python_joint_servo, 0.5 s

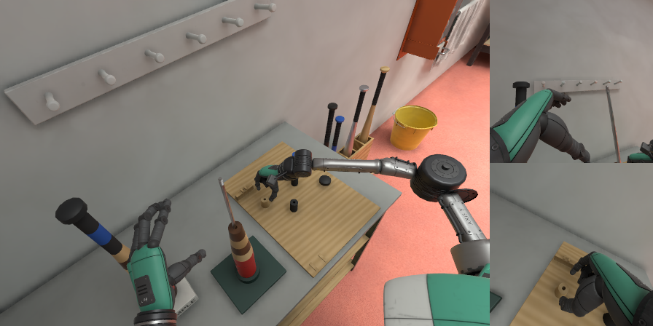R joints 112 44 -96 86 -102 54 -129, 681 -143 85, -1 25 -97, 100 1 -1, 31, tips 15 15 124, 15 79 125, 7 43 74, -10 40 66, -21 39 59. L joints 81 75 -31 124 70 -31 60, 541 162 412, 55 -71 -44, -66 -5 -75, 96, tips 15 12 123, 21 -106 124, 4 -106 125, -13 -107 122, -28 -104 102. Torso joints 141. Base. Camera 265 175 839, 57 -35 -75, -63 -77 -11
right.servo_j([1.963, 0.773, -1.675, 1.502, -1.775, 0.936, -2.246])
right.gripper.move(0.031)
right.move_thumb(0.015, 0.015, 0.124)
right.move_index(0.015, 0.079, 0.125)
right.move_middle(0.007, 0.043, 0.074)
right.move_ring(-0.010, 0.040, 0.066)
right.move_little(-0.021, 0.039, 0.059)
left.servo_j([1.406, 1.310, -0.541, 2.170, 1.224, -0.541, 1.047])
left.gripper.move(0.096)
left.move_thumb(0.015, 0.012, 0.123)
left.move_index(0.021, -0.106, 0.124)
left.move_middle(0.004, -0.106, 0.125)
left.move_ring(-0.013, -0.107, 0.122)
left.move_little(-0.028, -0.104, 0.102)
torso.move(0.141)
base.move(0.000, 0.000, 0.000)

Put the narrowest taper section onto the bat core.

right.servo_j([1.824, 0.880, -1.571, 1.492, -1.549, 0.739, -2.364])
right.move_ring(-0.010, 0.041, 0.066)
right.move_little(-0.021, 0.039, 0.060)
left.servo_j([1.406, 1.311, -0.541, 2.170, 1.224, -0.541, 1.047])
